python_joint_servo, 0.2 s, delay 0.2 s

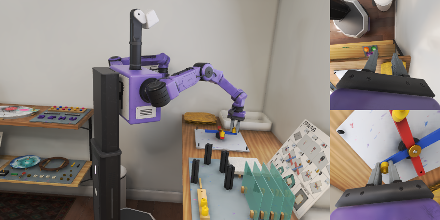R joints 113 -11 -2 57 27 -67 -13, 634 -157 77, -1 1 -100, -59 81 2, 22. L joints 152 84 40 125 -38 -120 34, 389 346 230, 0 0 -100, 71 70 0, 40. Torso joints 744. Base. Camera -494 -1383 666, 45 85 -29, 89 -45 5
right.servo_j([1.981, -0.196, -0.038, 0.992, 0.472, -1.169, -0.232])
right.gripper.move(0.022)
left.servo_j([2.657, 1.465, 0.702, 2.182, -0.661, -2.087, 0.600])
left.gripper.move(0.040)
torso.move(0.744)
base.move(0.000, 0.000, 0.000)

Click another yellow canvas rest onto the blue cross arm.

right.servo_j([2.014, -0.209, -0.042, 1.037, 0.462, -1.131, -0.242])
right.gripper.move(0.000)
left.servo_j([2.657, 1.467, 0.702, 2.183, -0.664, -2.087, 0.600])
